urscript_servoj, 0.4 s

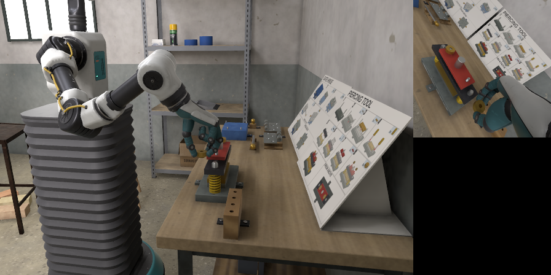R joints 46 41 79 56 -93 -29, 564 -456 149, 0 0 -100, 89 46 0, 20, tips 15 30 124, 24 65 125, 6 64 125, -10 42 56, -22 42 51. Torso joints 333. Base. Camera 705 -1207 411, -16 95 -28, 99 17 -1
servoj([0.8021, 0.7120, 1.3819, 0.9745, -1.6266, -0.5080])
rq_move(202)
set_thumb([0.015, 0.030, 0.124])
set_index([0.024, 0.065, 0.125])
set_middle([0.006, 0.064, 0.125])
set_ring([-0.010, 0.042, 0.056])
set_little([-0.022, 0.042, 0.051])
set_torso([0.333])
set_base([0.000, 0.000, 0.0000])

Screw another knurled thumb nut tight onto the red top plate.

servoj([0.9562, 0.5574, 1.2808, 0.9330, -1.7736, -0.7136])
rq_move(241)
set_thumb([0.017, 0.040, 0.121])
set_index([0.023, 0.059, 0.124])
set_middle([0.006, 0.060, 0.123])
set_base([0.000, 0.000, -0.0002])
